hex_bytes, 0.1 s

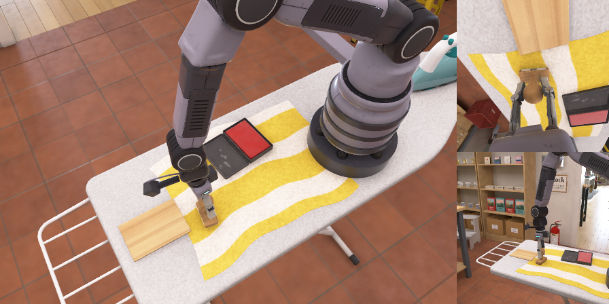R -47 728 369, 12 99 -2, -52 8 85, 28. Camera 1658, 0 82 57, 100 0 0

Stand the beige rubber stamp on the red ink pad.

7F48067C27FB8027E3FF2
